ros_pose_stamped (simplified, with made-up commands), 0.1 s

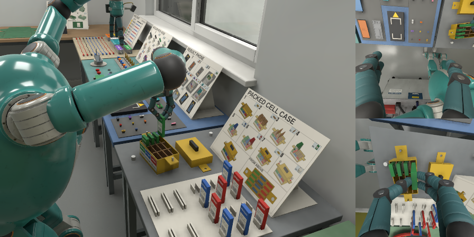R 468 61 166, 3 1 -100, 99 16 3, 6, tips 0 -13 145, 12 10 146, -12 10 146. L 371 356 404, 0 -1 -100, 0 -100 1, 126, tips 0 75 145, 12 -74 147, -12 -74 147. Base. Camera 114 -907 696, 35 81 -46, 92 -38 5
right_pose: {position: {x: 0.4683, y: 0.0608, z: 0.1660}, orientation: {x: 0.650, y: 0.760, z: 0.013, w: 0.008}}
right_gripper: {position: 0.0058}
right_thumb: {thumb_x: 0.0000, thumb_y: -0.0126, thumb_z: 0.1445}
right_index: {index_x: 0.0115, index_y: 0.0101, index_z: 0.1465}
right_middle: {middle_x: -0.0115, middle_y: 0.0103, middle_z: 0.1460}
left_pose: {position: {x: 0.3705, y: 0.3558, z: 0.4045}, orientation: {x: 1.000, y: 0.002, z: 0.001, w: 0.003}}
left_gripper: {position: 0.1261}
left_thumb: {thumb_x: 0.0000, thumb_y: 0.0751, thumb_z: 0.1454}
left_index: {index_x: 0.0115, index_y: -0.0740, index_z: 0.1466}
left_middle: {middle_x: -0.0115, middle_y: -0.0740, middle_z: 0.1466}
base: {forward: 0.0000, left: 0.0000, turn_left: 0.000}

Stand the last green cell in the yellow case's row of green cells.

right_pose: {position: {x: 0.4673, y: 0.0609, z: 0.1470}, orientation: {x: 0.649, y: 0.761, z: 0.013, w: 0.007}}
right_gripper: {position: 0.0000}
right_thumb: {thumb_x: 0.0000, thumb_y: 0.0109, thumb_z: 0.1317}
right_index: {index_x: 0.0115, index_y: -0.0081, index_z: 0.1372}
right_middle: {middle_x: -0.0115, middle_y: -0.0071, middle_z: 0.1372}
left_pose: {position: {x: 0.3703, y: 0.3558, z: 0.4047}, orientation: {x: 1.000, y: 0.002, z: 0.001, w: 0.003}}
